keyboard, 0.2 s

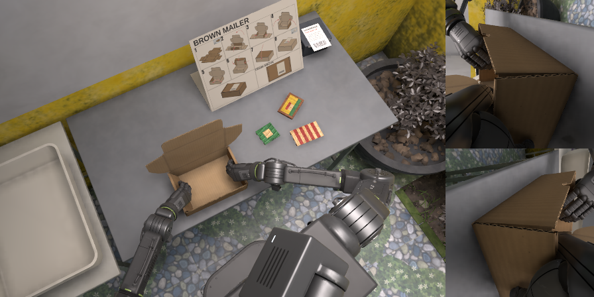R 45 1239 401, -19 74 65, -92 11 -39, 4, tips 8 33 102, 15 49 103, 3 49 105, -10 48 102, -23 48 91. L -160 1231 305, -32 74 59, -89 -1 -46, 19, tips 13 -29 102, 18 -63 105, 3 -60 105, -11 -59 102, -23 -60 92. Base. Camera 2050, 0 93 36, 100 0 0

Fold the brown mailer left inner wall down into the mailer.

R> x4 L> d1 r1 x16 thumb 0 -2 0 index 0 3 -1 ring 0 1 1 little 0 1 0
